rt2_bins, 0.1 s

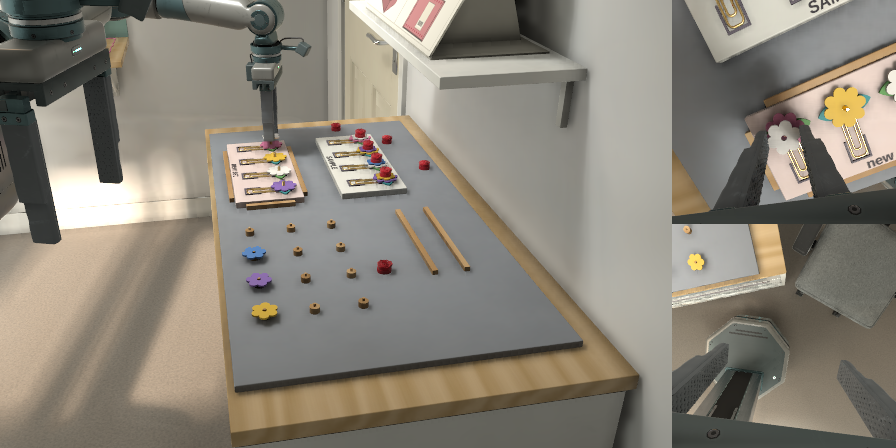R 396 -195 311, 0 0 -100, 0 -100 0, 128. L 371 686 63, 0 0 -100, 8 -100 0, 37. Base. Camera 753 -792 616, -14 88 -46, 99 15 -1

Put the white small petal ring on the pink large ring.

0 128 128 128 128 128 128 0 128 127 128 128 128 128 190 128 128 128
